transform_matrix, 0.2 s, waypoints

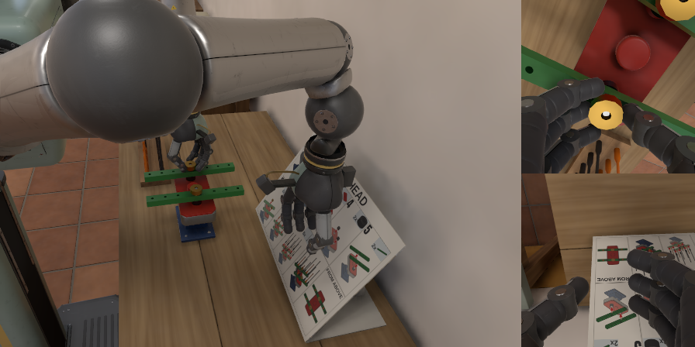R 505 -357 288, -1 1 -100, 0 100 1, 34, tips 0 -26 145, 23 25 147, 0 26 147, -23 25 147. L 369 60 166, 0 1 -100, -92 -40 0, 24, tips 0 20 145, 23 -12 145, 0 -22 147, -23 -12 144. Base. Camera 259 -762 746, 28 76 -59, 95 -30 8
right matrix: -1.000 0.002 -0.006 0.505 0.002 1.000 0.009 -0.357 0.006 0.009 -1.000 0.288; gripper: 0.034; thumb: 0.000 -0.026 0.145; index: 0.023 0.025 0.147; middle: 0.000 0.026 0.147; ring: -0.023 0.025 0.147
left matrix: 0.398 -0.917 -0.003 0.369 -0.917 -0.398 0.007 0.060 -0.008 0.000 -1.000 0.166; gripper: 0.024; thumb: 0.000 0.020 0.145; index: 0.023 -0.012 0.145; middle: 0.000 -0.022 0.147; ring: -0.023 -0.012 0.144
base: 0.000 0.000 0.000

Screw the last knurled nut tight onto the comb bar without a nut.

right matrix: -1.000 0.002 -0.006 0.505 0.002 1.000 0.008 -0.357 0.006 0.008 -1.000 0.288; index: 0.023 0.026 0.147; ring: -0.023 0.024 0.147
left matrix: -0.070 -0.998 -0.001 0.371 -0.997 0.070 0.008 0.061 -0.008 0.001 -1.000 0.166; gripper: 0.009; thumb: 0.000 0.008 0.140; index: 0.023 -0.013 0.144; middle: 0.000 -0.011 0.144; ring: -0.023 -0.012 0.145
